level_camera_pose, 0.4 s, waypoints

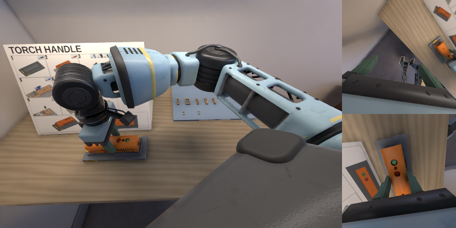R -181 357 203, 0 100 0, 3 0 -100, 43. L -416 145 18, 0 100 0, 83 0 56, 110. Base. Head -34 48. Camera 410, 0 74 67, 100 0 0
R455589301500600500503500400043 L396536255500600500583500556110 B500500500 E500500

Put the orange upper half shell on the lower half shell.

R455590301500600500501500400034 E502500
